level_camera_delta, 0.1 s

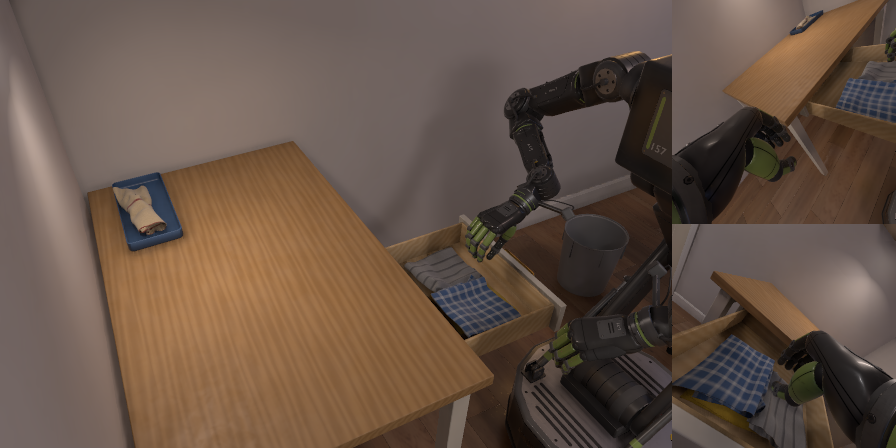R 326 874 1012, -36 91 -18, -77 -40 -50, 27, tips 15 26 124, 21 68 125, 4 68 125, -13 68 121, -27 70 109. L 404 816 664, -11 97 22, 98 14 -12, 24, tips 15 -27 124, 21 -66 125, 4 -67 126, -12 -67 121, -28 -69 109. Base. Camera 1672, -2 60 80, 100 4 0

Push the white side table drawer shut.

R495500512500500500499t500500500i500499500m500500500r500500500l500499500 L500499500500500500501t500500500i500500500m500500500r500500500l501500500 B500512500
